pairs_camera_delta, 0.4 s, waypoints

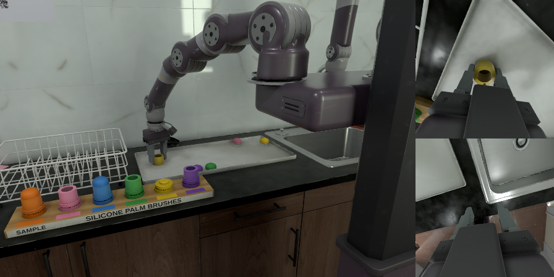R 447 -96 1063, -1 90 43, 97 -9 22, 55. L -200 77 1125, -1 94 35, 74 -23 63, 46. Base. Camera 451, -2 -95 -31

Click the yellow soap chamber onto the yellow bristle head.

R: position x=+0 y=+1 z=+0 rotation rx=-0.1 ry=-0.7 rz=-0.2 | L: position x=+0 y=-19 z=-6 rotation rx=+0.1 ry=-0.1 rz=+0.1 grip=-14 | base forward=+0 left=+0 turn_left=+0.0
